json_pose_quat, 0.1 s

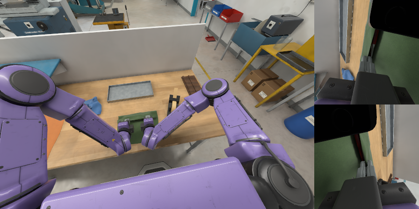R 437 -10 31, 82 0 -57, 57 1 82, 7. L 436 121 32, 82 0 -58, -58 -1 -82, 2. Base. Head -10 55. Camera 121 -12 625, 56 -10 -82, -17 -98 0
{"right": {"position": [0.437, -0.010, 0.031], "rotation": [0.327, 0.624, 0.629, 0.328], "gripper": 0.007}, "left": {"position": [0.436, 0.121, 0.032], "rotation": [0.326, -0.630, 0.625, -0.325], "gripper": 0.002}, "base": [0.000, 0.000, 0.000], "head": [-0.173, 0.960]}

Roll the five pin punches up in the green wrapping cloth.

{"right": {"gripper": 0.005}, "left": {"gripper": 0.000}}
